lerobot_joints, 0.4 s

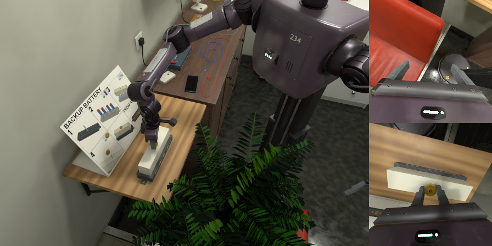R joints 54 36 -69 72 -78 -26 153, 513 -222 965, 0 0 -100, 58 81 0, 31. L joints -26 118 -90 120 57 15 -116, 138 446 1060, 49 -28 -83, -47 -88 3, 110. Torso joints 944. Base. Camera 816 441 1879, -39 -55 -74, -83 57 1
{"right_j1.pos": 54.1, "right_j2.pos": 36.4, "right_j3.pos": -69.1, "right_j4.pos": 71.9, "right_j5.pos": -78.1, "right_j6.pos": -25.9, "right_j7.pos": 153.1, "right_grip.pos": 28, "left_j1.pos": -26.3, "left_j2.pos": 117.6, "left_j3.pos": -90.3, "left_j4.pos": 120.5, "left_j5.pos": 56.6, "left_j6.pos": 14.9, "left_j7.pos": -115.8, "left_grip.pos": 100, "t1.pos": 944.1, "forward.pos": 0.0, "left.pos": 0.0, "turn_left.pos": 0.0}

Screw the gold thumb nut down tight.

{"right_j1.pos": 54.2, "right_j2.pos": 36.3, "right_j3.pos": -69.3, "right_j4.pos": 71.8, "right_j5.pos": -78.1, "right_j6.pos": -25.9, "right_j7.pos": 152.8, "right_grip.pos": 37, "left_j1.pos": -26.3, "left_j2.pos": 117.6, "left_j3.pos": -90.3, "left_j4.pos": 120.5, "left_j5.pos": 56.5, "left_j6.pos": 14.9, "left_j7.pos": -115.7, "left_grip.pos": 100, "t1.pos": 944.1, "forward.pos": -0.2, "left.pos": 0.1, "turn_left.pos": 0.0}
